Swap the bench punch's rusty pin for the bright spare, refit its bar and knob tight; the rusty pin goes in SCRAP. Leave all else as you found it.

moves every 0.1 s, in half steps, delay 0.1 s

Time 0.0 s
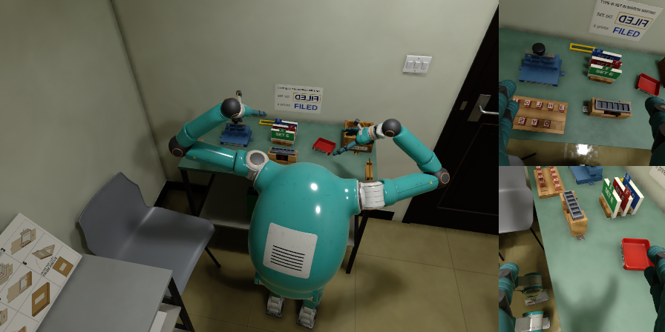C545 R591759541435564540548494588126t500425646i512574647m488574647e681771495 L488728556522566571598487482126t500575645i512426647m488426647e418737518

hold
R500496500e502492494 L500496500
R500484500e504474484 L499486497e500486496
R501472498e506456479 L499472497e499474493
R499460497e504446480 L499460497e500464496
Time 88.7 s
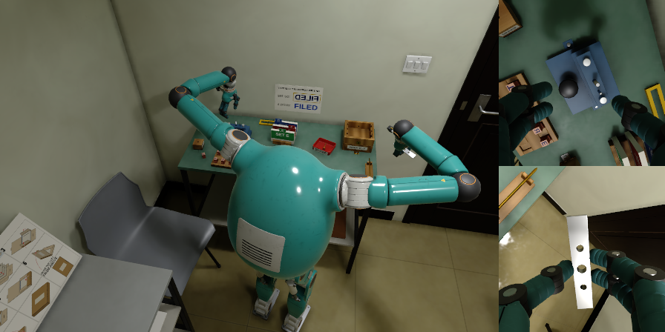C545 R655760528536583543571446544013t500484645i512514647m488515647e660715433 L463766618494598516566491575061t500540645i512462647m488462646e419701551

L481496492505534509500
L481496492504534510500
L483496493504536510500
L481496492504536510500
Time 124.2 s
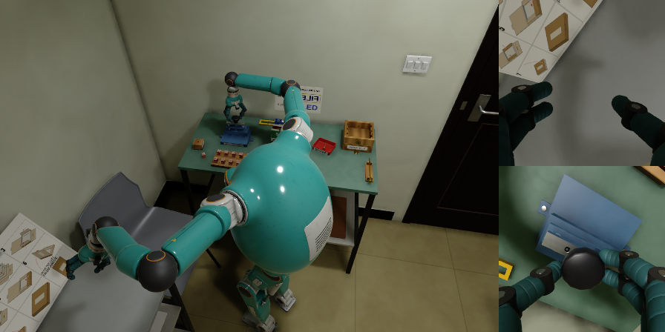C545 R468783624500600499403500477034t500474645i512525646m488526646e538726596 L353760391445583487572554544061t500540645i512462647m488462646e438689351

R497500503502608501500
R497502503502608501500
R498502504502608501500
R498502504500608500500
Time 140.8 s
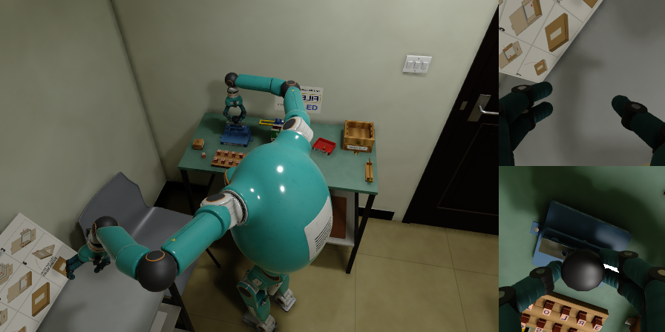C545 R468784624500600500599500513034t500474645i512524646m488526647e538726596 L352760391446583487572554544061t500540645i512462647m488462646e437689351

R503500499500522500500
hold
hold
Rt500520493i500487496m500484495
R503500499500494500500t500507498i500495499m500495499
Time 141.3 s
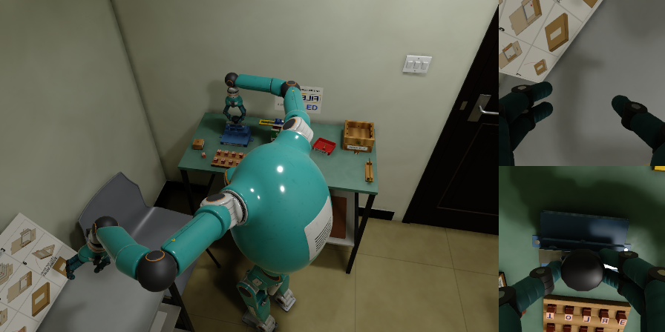C545 R468784624500600500600501494034t500474645i512524646m488526647e538727596 L352760391446583487572554544061t500540645i512462647m488462646e437689351

R501500498500484500500t500499500i500501500m500501500
R501500498498470499500t500498500i500502500m500502500
R500500500499438497500t500498500i500504500m500504500
R500500500500410500500t500497500i500504500m500504500
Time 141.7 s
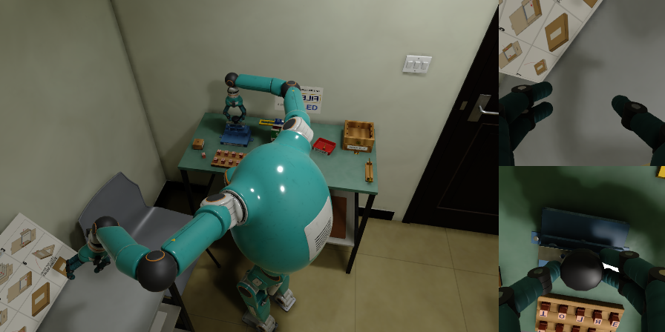C545 R468784624500600500600500505039t500471645i512526646m488527647e538727596 L352760391445583487572554544061t500540645i512462647m488462646e437689351

R500500500500398500500t500496500i500505500m500504500e502494501
R502500501500396500500t500497500
R500500500500396500500
R500500500500396500500
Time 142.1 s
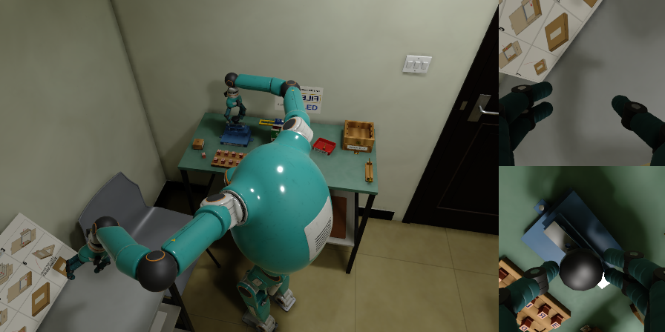C545 R468784624500600500571500570047t500467645i512531646m488531647e538726596 L352760391446583487572554544061t500540645i512462647m488462646e437689351

R500500500500396500500
R500500500500396500500
R500500500500396500500e500494500
R500500500500396500500
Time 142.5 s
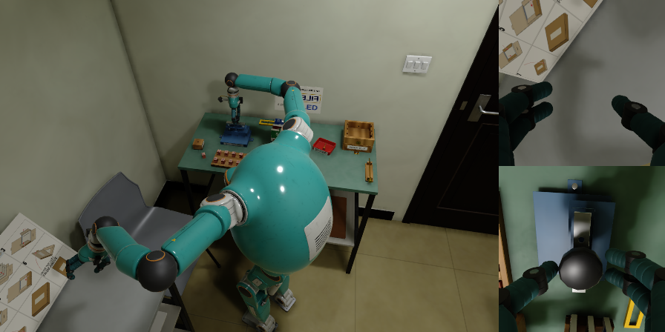C545 R468784624500600500501500600048t500467645i512531646m488532647e538727596 L352760391445583487572554544061t500540645i512462647m488462646e438689351

R500498500500396500500
R500502500498396499500
R500500500498396499500
R500500500500396500500
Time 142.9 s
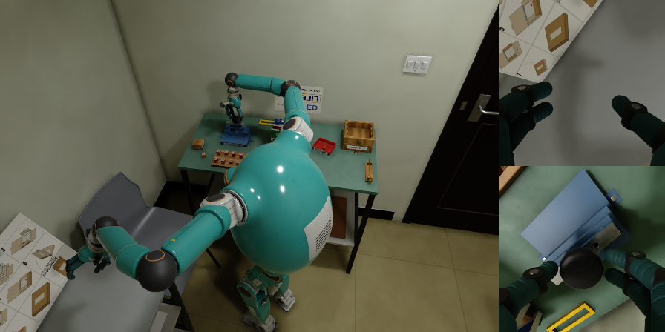C545 R468784624500600500430500571048t500467645i512531646m488532647e538726596 L352760391446583487572554544061t500540645i512462647m488462646e437689351

R500500500500394500500e500494500
R500500500500396500500
R500500500500396500500
R500500500500396500500
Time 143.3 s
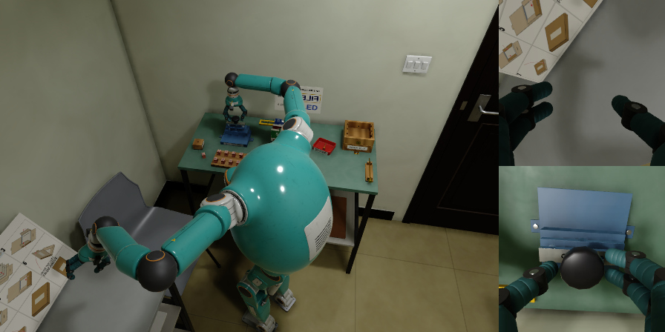C545 R468784624500600500400500500048t500467645i512531646m488532647e538725596 L352760391445583487572554544061t500540645i512462647m488462646e437689351

R500500500500396500500
R500500500500396500500
R500500500500396500500
R500500500500396500500e499494502
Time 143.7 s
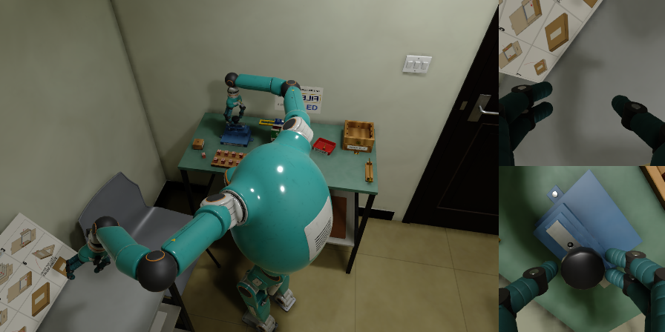C545 R468784624500600500423500437048t500467645i512531646m488532647e538726596 L352760391445583487572554544061t500540645i512462647m488462646e437689351

R500500500501396498500
R500500500500394500500
R498498499500394500500
R500500500500396500500
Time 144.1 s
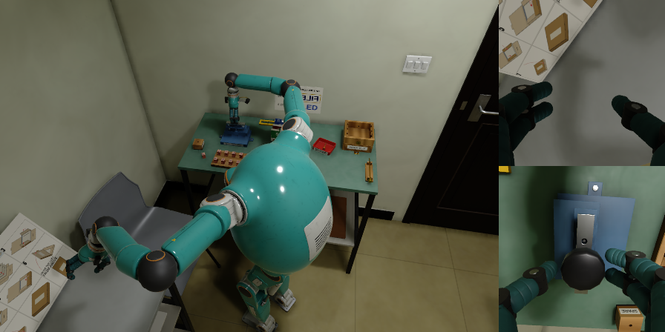C545 R468784624500600500501500400048t500467645i512531646m488532647e538725596 L352760391445583487572554544061t500540645i512462647m488462646e438689351

R500500500500396500500
R500500500500404500500e500494500
R500500500500440500500
R500500500500478500500
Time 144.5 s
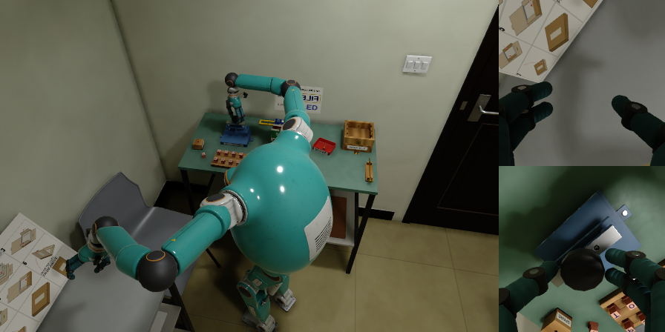C545 R468784624500600500570500428048t500467645i512531646m488532647e538725596 L352760391445583487572554544061t500540645i512462647m488462646e438689351

hold
hold
R500498500500502500500t500504500i500496500m500496500
R498498499500504500500t500505500m500495500
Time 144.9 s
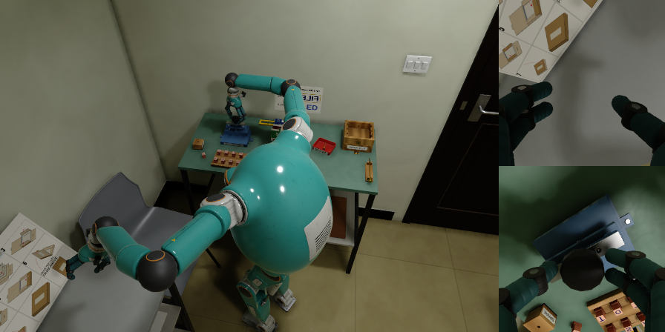C545 R468784624500600500576500435048t500467645i512531646m488532647e538725596 L352760391446583487572554544061t500540645i512462647m488462646e437689351

R497498501500506500500i500496500m500495500
R499500502500508500500t500505500i500496500m500495500
R500500500500514500500t500505500i500496500m500499500
R500500500500526500500t500501500i500501500
